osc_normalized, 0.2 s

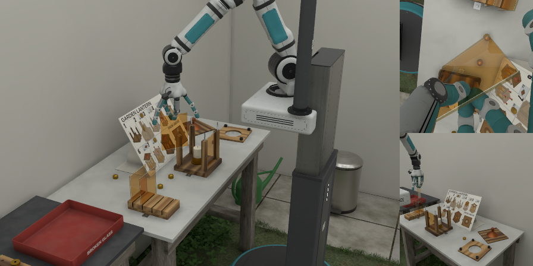R 429 274 345, 0 1 -100, 76 -65 -1, 1, tips 0 -7 146, 89 -29 145, 6 7 148, -6 7 147, -89 -29 145. Base. Camera -481 1839 1073, 41 -82 -41, -89 -45 -1

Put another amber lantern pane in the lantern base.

[0.021, -0.295, 0.093, 0.000, -0.008, -0.331, 1.00, 0.000, 0.000, 0.000, 0.000, 0.000, 0.000, -0.002, 0.007, 0.007, 0.000, 0.000, 0.000, -0.008, -0.001, -0.007, 0.000, 0.000, 0.000]
